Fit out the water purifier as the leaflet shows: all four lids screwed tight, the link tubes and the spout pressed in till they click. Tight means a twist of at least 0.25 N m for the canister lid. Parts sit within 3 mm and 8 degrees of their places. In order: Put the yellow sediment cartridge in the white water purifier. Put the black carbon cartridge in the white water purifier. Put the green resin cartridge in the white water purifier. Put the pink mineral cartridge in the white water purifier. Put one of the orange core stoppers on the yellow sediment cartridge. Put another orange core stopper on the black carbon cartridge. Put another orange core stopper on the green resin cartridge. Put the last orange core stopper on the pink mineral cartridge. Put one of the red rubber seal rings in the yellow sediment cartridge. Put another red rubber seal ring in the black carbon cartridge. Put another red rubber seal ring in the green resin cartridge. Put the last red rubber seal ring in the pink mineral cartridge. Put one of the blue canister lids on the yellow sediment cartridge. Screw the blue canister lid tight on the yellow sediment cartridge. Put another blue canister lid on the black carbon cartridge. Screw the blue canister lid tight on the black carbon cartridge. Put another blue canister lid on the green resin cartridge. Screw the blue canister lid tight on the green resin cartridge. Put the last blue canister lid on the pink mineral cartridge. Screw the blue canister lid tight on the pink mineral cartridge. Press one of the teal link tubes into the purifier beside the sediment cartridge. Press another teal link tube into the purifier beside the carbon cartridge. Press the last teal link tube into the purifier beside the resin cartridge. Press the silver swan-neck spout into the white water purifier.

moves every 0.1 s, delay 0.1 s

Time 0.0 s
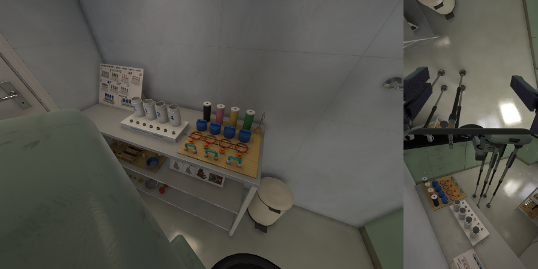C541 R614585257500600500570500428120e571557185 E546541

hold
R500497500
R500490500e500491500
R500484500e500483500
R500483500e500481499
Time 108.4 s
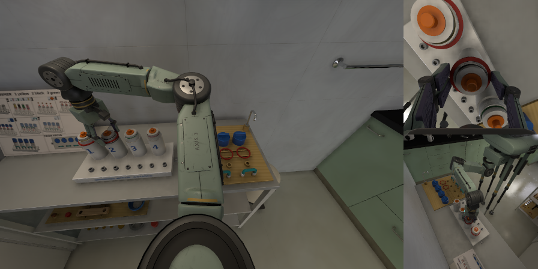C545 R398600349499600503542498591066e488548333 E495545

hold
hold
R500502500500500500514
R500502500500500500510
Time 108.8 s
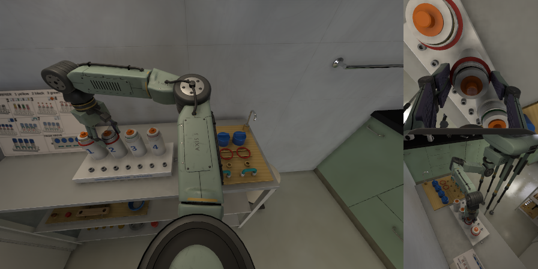C545 R398601349499600503542497591066e488549334 E495545

hold
hold
hold
hold
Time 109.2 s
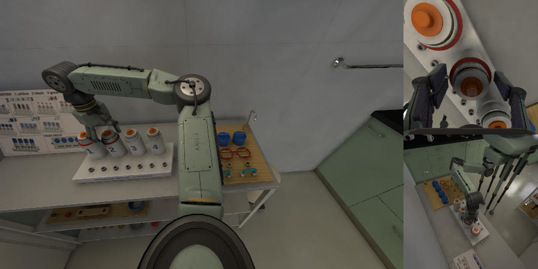C545 R398602349499600503542497591076e488549334 E495545

R500495500
R500486500
R505476500500501500505
R512470500e509484494
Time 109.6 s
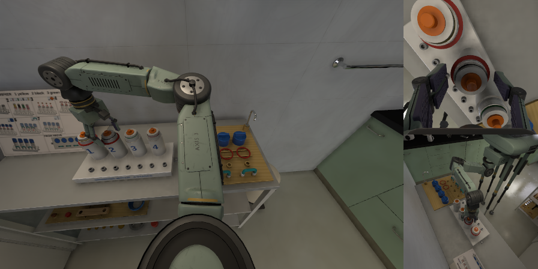C545 R399597349499600503542498591076e488548333 E495545

R525473501500502500500e521484494
R540484501499502500497e536490495
R551493501499502499500e547496495
R555498501499503499500e551499493
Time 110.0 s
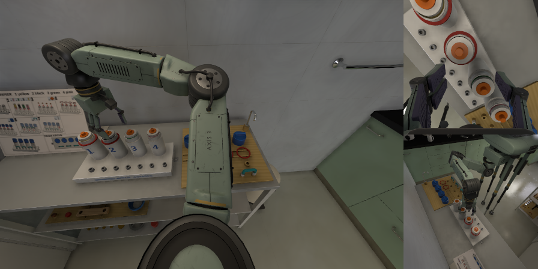C545 R412588349499600503544498590079e498542331 E495545

R554500500499503500500e551501490
R554501500499503500500e550503487
R555502501499504499500e547505485
R554504501499504499500e545506483
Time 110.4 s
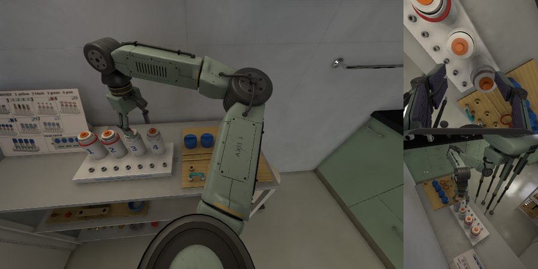C545 R436588349498600503549498587079e520543326 E495545

R554507501499503499500e545508480
R553511501499503499500e543511479
R553513501499504499500e542513477
R553514501499504499500e540514475
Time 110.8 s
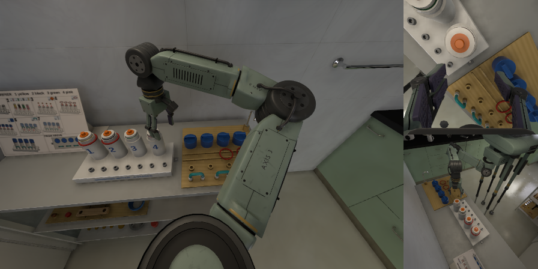C545 R457591350499600502553499585078e541546318 E495545

R553515500499504500500e538516473
R551515500499504500500e534515472
R551514501499503499500e531514471
R553515501499503499500e529514469
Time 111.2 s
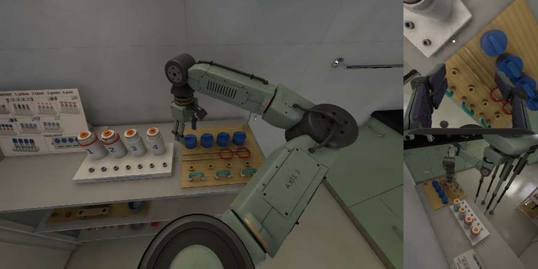C545 R483598350499600501558500581079e558553306 E495545

R552515501499503499500e526514469
R552515501499503499500e524516469
R552516500500503499500e521516469
R549517500500503499500e518515470
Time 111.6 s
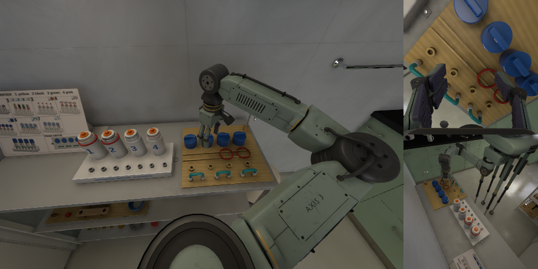C545 R506605350499600500562500579079e570560292 E495545

R542519501e514514475
R533522501e510513481
R520520500500501499500
R509516500
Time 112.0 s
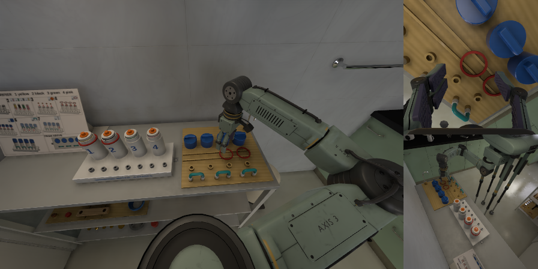C545 R523613351500600500564500577079e577567280 E495545

R502511500
R500506500
hold
hold
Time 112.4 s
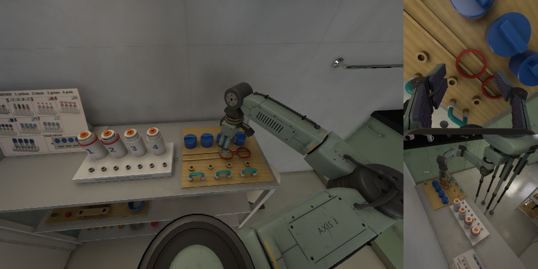C545 R524617350500600500564500577079e577570279 E495545

R499506501
R499512501
R499518501
R499520501
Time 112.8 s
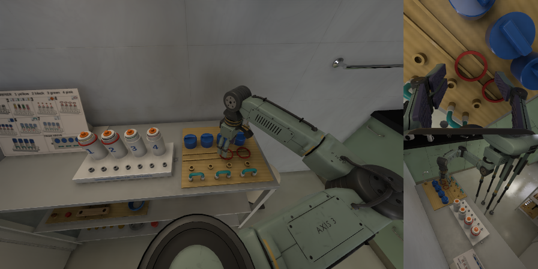C545 R524621351500600500564500577079e578571279 E495545

R500520500
R500517500
R500512500e502504497
R500507500e501500498
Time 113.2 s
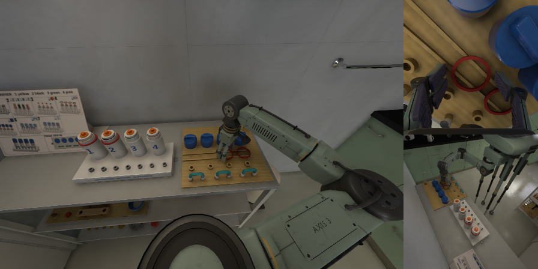C545 R523629351500600500564500577079e578576279 E495545

hold
hold
hold
R500500500500500500460
R500500500500500500460
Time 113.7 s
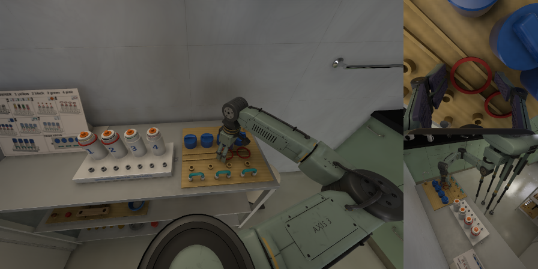C545 R524630351500600500564500577079e578576279 E495545

R500500500500500500460
R500501501500500500460
R500501501500500500460
R500501501500500500490
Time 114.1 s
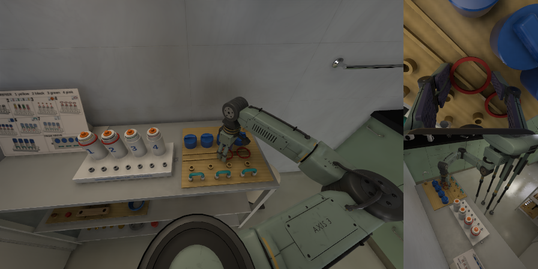C545 R524630351500600500564500577067e578576279 E495545

R500501500500500500490
R500502500500500500490
hold
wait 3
R500493500
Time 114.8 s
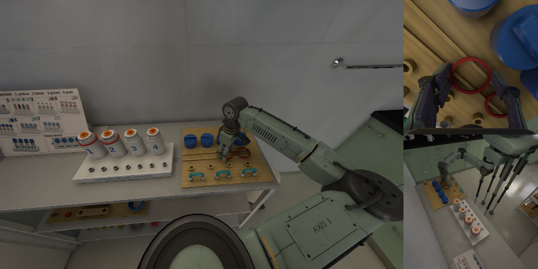C545 R524630351500600500564500577066e578576279 E495545

R499482500
R491471500
R480467501500499500500e494480512
R467469500500497500500e489479521
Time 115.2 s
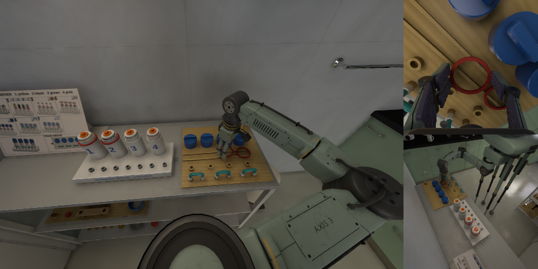C545 R523625351500600500564500577066e577573280 E495545

R458473500500497500500e485480527
R454476500500497500500
R452477500499497500500
R453477500499496501500e477483531
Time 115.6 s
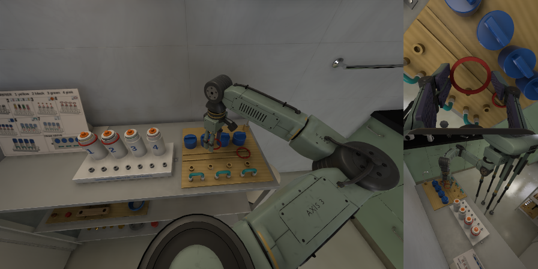C545 R505610351500600500561499579066e571564291 E495545

R453477501500496501500e475481529
R453477501500496501500e472482529
R453477501500496500500e470483528
R454478500500496500500e468483526
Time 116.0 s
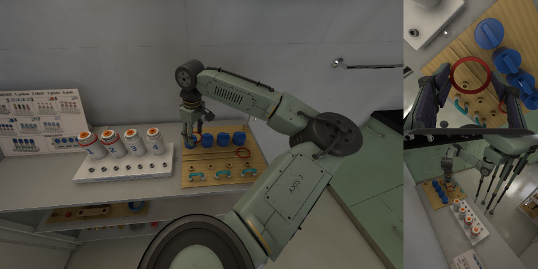C545 R484600351500600499556500583066e559556305 E495545

R453477500500496501500e466482524
R454477500501496501500
R453478500501496500500
R452479500500496500500
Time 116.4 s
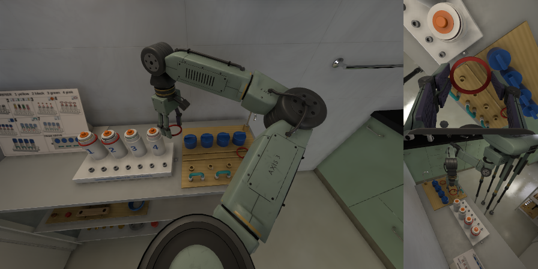C545 R463590351500600500551500586066e544548316 E495545

R452479500500496501500e458485517
R453479501501497501500e458484513
R453480501501497501500e456486511
R453483500500497500500e456490510
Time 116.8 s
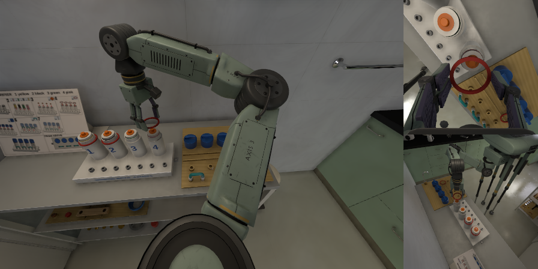C545 R442580351500600500546500589066e525542324 E495545

R458488500500498500500e460493508
R467497500e471497505
R476505500501499501500e481501504
R488510501
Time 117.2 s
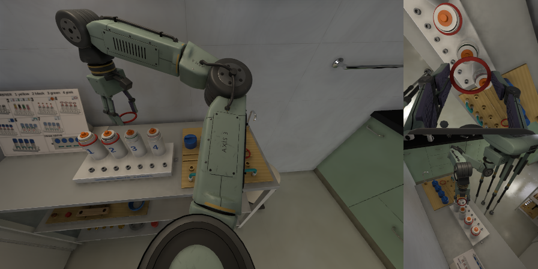C545 R425575351501600499543500590066e507538328 E495545

R497512500
R500508500
hold
R500501500
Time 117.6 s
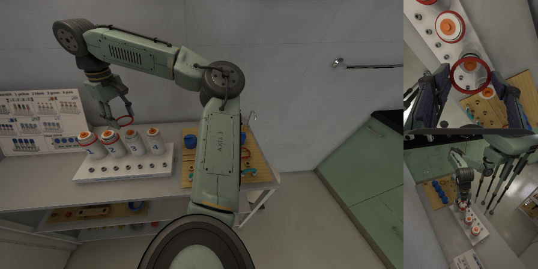C545 R421579351500600500542500591066e505540329 E495545

hold
hold
hold
R501506500
R501513499501500500500
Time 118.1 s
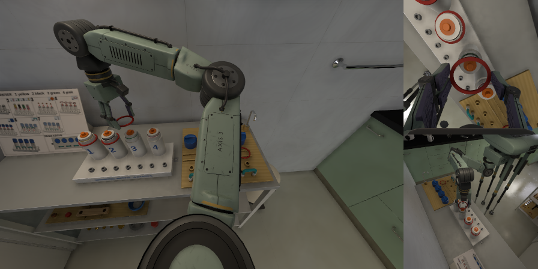C545 R421580351500600500543500591066e506540329 E495545

R500521499502500500500
R500526499e506507502
R501527500
R500524500
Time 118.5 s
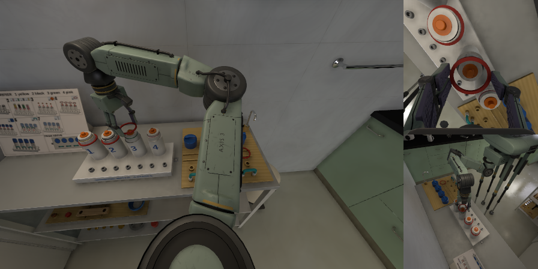C545 R421590351500600502542498591066e507543330 E495545

R500519500
R500514500
R500512500
R500513500
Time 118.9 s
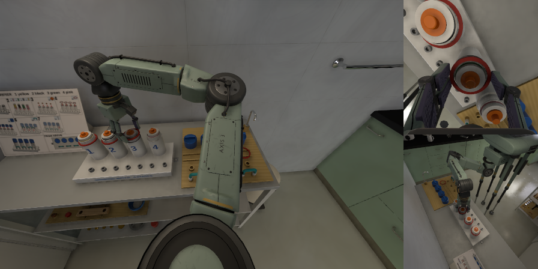C545 R421597351500600502543498590066e509547332 E495545

R500511500
R500507500
R500503500
hold
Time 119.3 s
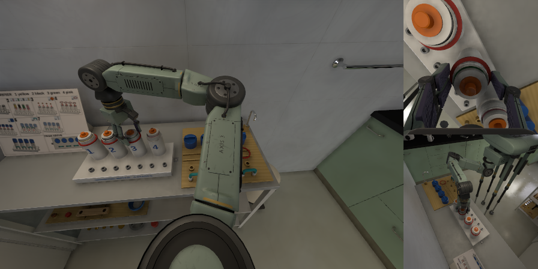C545 R421601351500600502543498590066e509550333 E495545

hold
R500502500500500500514
R500502500500500500510
hold
hold
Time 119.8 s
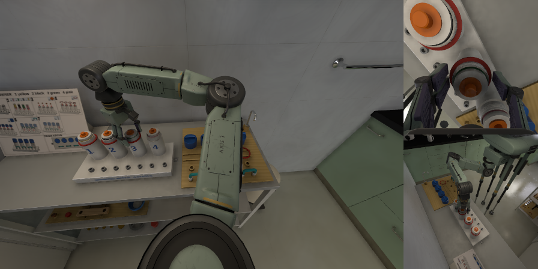C545 R421602351500600502543498590076e509550333 E495545

R500494500e501495498
R500485500e500490496
R503474500e501487495
R507464500500501500500e503484493
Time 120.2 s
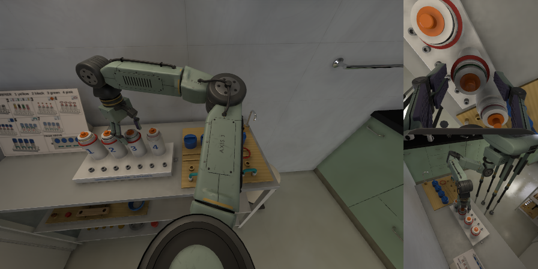C545 R421597351500600502542498591076e509548332 E495545

R519467500500502500505e514487491
R535479500500502500500e529493489
R547490501499502500500e541498486
R553497501499502500497e546502484
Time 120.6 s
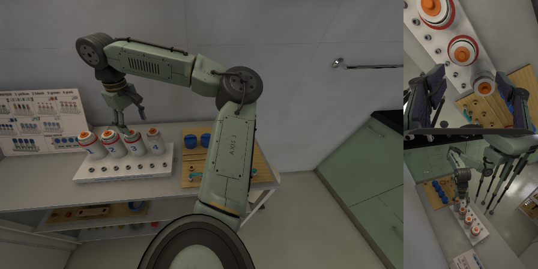C545 R432585351499600502545498589081e516542328 E495545

R554502501499503500500e546506482
R555505501499504499500e545508480
R554507501499503499500e542510479
R554510501499503499500e542512476
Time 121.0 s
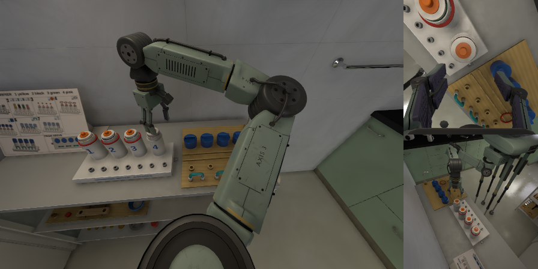C545 R456586351499600502549499587078e536544320 E495545

R554512501499504499500e540514475
R554513501499504499500e538515473
R552514500500503500500e534515472
R551515500500503500500e531516471
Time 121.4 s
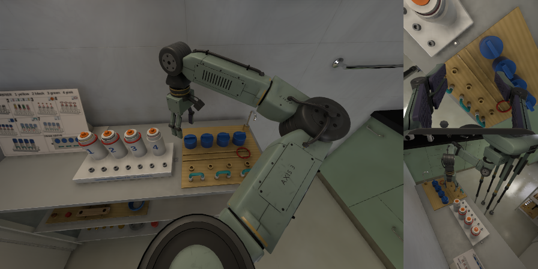C545 R480591352499600501553499585078e554551309 E495545

R553515501499504499500e528506466
R552514501499504499500e524498463
R553514501500504499500e523504464
R552514501500503500500e520512469
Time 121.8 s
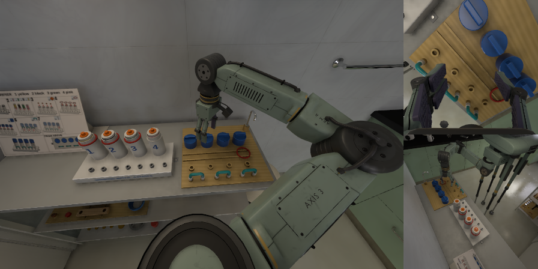C545 R500597352500600501557500582078e567554293 E495545

R554515501499503500500e518513470
R553515500499503499500e515512472
R552516500500503499500e513514474
R549517501500503499500e511514477
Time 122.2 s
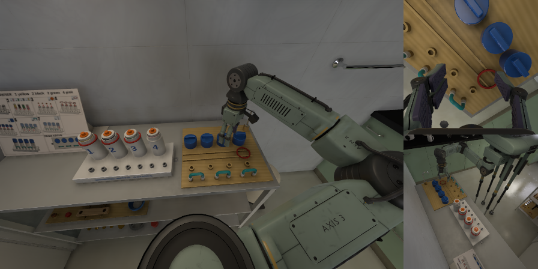C545 R527605352499600500562501579078e575560280 E495545

R544520501e508513482
R534522501500501499500
R521521500
R510516500500501499500
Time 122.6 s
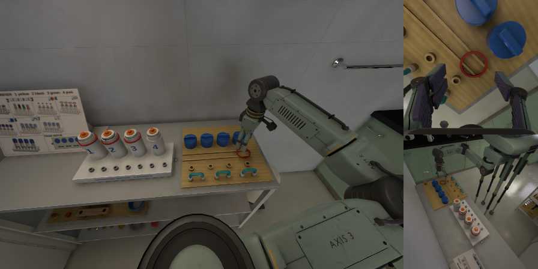C545 R544614353500600500564500577078e579567272 E495545

R502510500
R499505500
R499502500
hold
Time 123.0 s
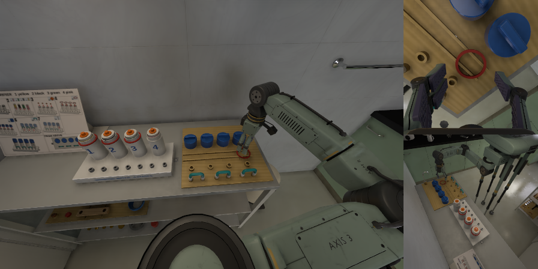C545 R545618353500600500564500577079e580569271 E495545

hold
R500506501
R500512501
R499518500
R500520500e502508496
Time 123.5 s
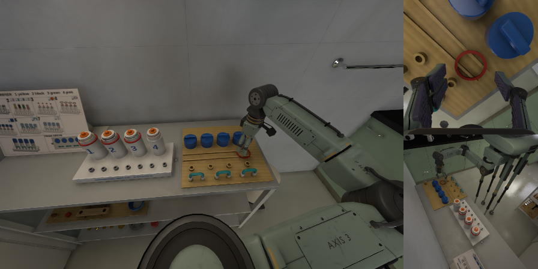C545 R545620353500600499564500577078e580571271 E495545

R500519500e501506498
R500516500
R500512500
R500507500
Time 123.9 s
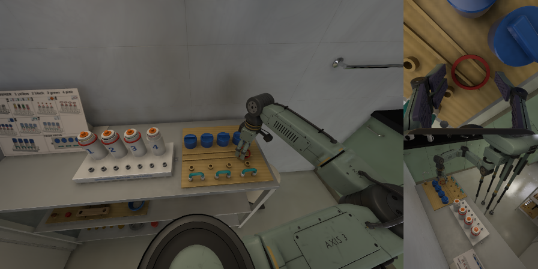C545 R545628353500600499564500577078e581574270 E495545

R500503500
R500501500
R500500500501500500460
R500500500500500501460
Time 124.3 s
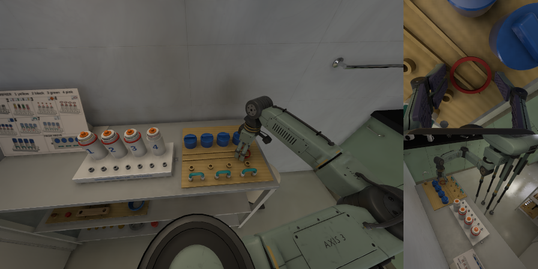C545 R545630353500600500564500577079e581575270 E495545

R500500500500500501460
R500500500500500500460
R500501499500500500490
R500501500500500500490
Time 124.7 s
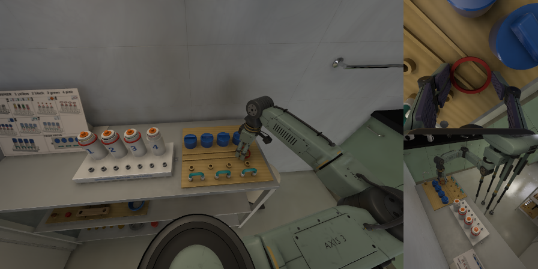C545 R545630353500600500564500577067e581576270 E495545

R500501500500500500490
hold
hold
hold
R500492500
